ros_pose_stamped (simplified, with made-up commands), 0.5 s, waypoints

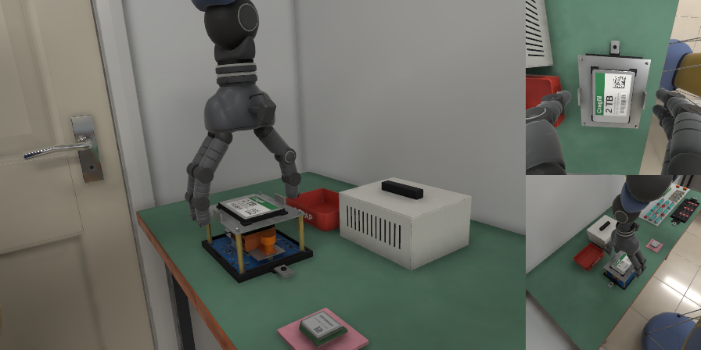R 543 80 94, 0 0 -100, -99 -12 0, 143, tips 0 -83 176, 15 82 178, -15 82 178. Camera 363 -451 277, 35 90 -25, 92 -38 -8
pose: {position: {x: 0.5430, y: 0.0804, z: 0.0939}, orientation: {x: 0.747, y: -0.665, z: -0.001, w: 0.000}}
gripper: {position: 0.1427}
thumb: {thumb_x: 0.0000, thumb_y: -0.0835, thumb_z: 0.1763}
index: {index_x: 0.0152, index_y: 0.0817, index_z: 0.1779}
middle: {middle_x: -0.0152, middle_y: 0.0818, middle_z: 0.1779}

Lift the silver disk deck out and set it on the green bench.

pose: {position: {x: 0.5425, y: 0.0802, z: 0.0927}, orientation: {x: 0.747, y: -0.665, z: -0.001, w: 0.000}}
gripper: {position: 0.1208}
thumb: {thumb_x: 0.0000, thumb_y: -0.0715, thumb_z: 0.1763}
index: {index_x: 0.0152, index_y: 0.0697, index_z: 0.1779}
middle: {middle_x: -0.0152, middle_y: 0.0688, middle_z: 0.1779}
